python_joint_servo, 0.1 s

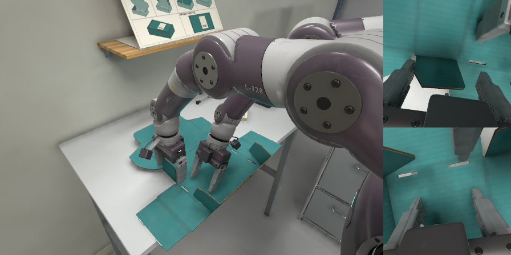R joints -21 66 21 64 54 30 -117, 496 73 920, 0 43 -90, 100 1 0, 72. L joints -6 63 22 52 0 42 -83, 575 140 956, 2 0 -100, -100 -2 -2, 93. Torso joints 880. Base. Camera 160 417 1466, 61 -54 -58, -67 -74 -2
right.servo_j([-0.360, 1.144, 0.375, 1.121, 0.935, 0.531, -2.050])
right.gripper.move(0.072)
left.servo_j([-0.097, 1.100, 0.380, 0.910, 0.001, 0.735, -1.451])
left.gripper.move(0.093)
torso.move(0.880)
base.move(0.000, 0.000, 0.000)

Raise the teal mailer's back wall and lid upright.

right.servo_j([-0.362, 1.164, 0.377, 1.111, 0.930, 0.521, -2.055])
left.servo_j([-0.099, 1.005, 0.429, 0.999, 0.003, 0.704, -1.449])
left.gripper.move(0.092)
torso.move(0.878)
